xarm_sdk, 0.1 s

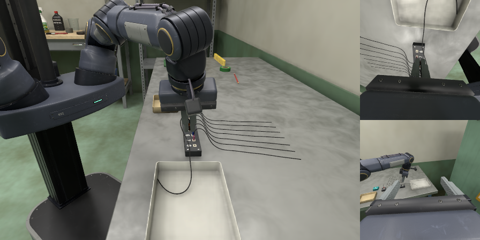R 343 -283 310, 92 38 -11, 39 -92 8, 110. L 614 10 81, -15 32 -94, -81 -58 -6, 3. Camera 862 -368 328, -52 72 -46, 81 59 0
right.set_servo_cartesian([343.0, -283.3, 310.2, 145.3, -82.1, 57.2])
right.set_gripper_position(850)
left.set_servo_cartesian([613.6, 9.7, 81.1, -176.0, 20.4, -53.2])
left.set_gripper_position(24)

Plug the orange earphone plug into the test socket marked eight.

right.set_servo_cartesian([343.0, -283.4, 310.2, 144.7, -82.1, 57.8])
left.set_servo_cartesian([620.4, 19.6, 62.9, -175.5, 20.6, -53.0])
left.set_gripper_position(33)
